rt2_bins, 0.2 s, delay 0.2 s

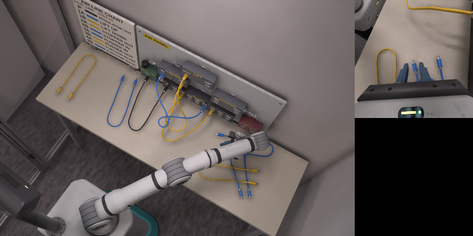R 603 -309 916, -21 54 -82, 94 34 -1, 28. Base. Camera 12 -357 2536, 35 17 -92, 53 -85 4

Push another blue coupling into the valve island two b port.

0 128 128 117 129 128 127 190 128 128 128
